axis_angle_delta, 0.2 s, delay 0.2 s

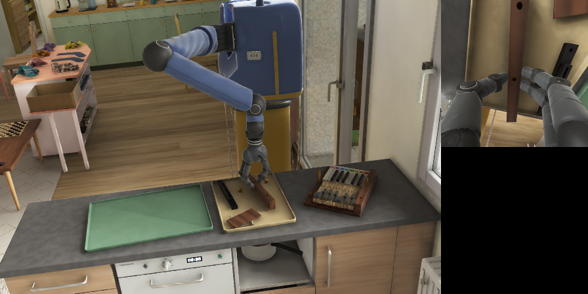R 638 -114 63, 2 -5 -100, 36 -93 5, 19, tips 0 -22 176, 15 20 178, -15 20 178. Base. Camera 2379 -223 1131, -89 -1 -45, 3 100 -8

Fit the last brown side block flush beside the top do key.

position: 0.0 0.1 4.2; gripper: 0.4; thumb: 0.0 2.8 -1.3; index: 0.0 -2.2 -0.9; middle: 0.0 -2.4 -1.0
base: 0.0 0.0 0.0
